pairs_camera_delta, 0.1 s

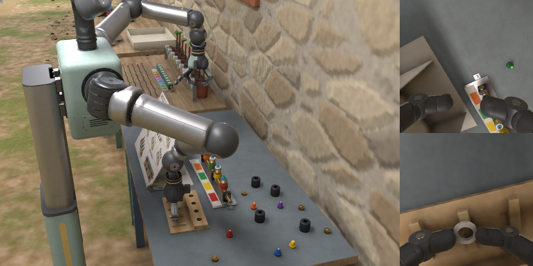R -91 302 1586, 0 88 48, -5 -48 88, 17, tips 0 -19 129, 23 90 138, 0 16 130, -23 91 139. L -6 -217 1972, 1 89 45, 96 12 -24, 24, tips 0 22 129, 23 -102 129, 0 -20 130, -23 -102 129. Base. Camera 1006, 0 -89 -45

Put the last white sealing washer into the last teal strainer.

R: position x=+5 y=-17 z=-5 rotation rx=-0.5 ry=+1.3 rz=+0.7 grip=-15 thumb thumb_x=+0 thumb_y=+3 thumb_z=-1 index index_x=+0 index_y=-6 index_z=+4 middle middle_x=+0 middle_y=-4 middle_z=-2 ring ring_x=+0 ring_y=-1 ring_z=+1 | L: position x=+0 y=+0 z=+0 grip=-1 thumb thumb_x=+0 thumb_y=+0 thumb_z=-1 index index_x=+0 index_y=+0 index_z=+0 middle middle_x=+0 middle_y=+0 middle_z=+0 ring ring_x=+0 ring_y=+0 ring_z=+0
